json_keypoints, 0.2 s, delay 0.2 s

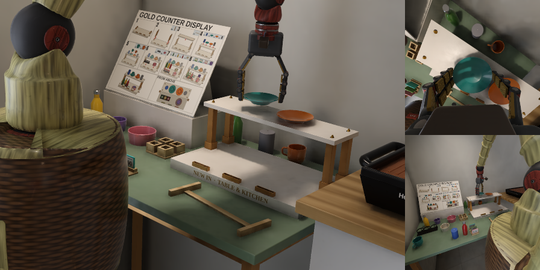R 638 -259 183, 0 0 -100, 33 -94 0, 97. Base. Camera -961 -854 635, 85 41 -32, 45 -89 5
{"arm": {"points": [638.0, -259.0, 303.5, 618.6, -203.5, 183.6, 656.9, -314.2, 183.4]}, "base": [0.0, 0.0, 0.000]}

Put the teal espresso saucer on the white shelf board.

{"arm": {"points": [637.5, -258.9, 296.5, 618.6, -205.0, 176.6, 655.9, -312.5, 176.4]}, "base": [-0.1, 0.0, 0.000]}
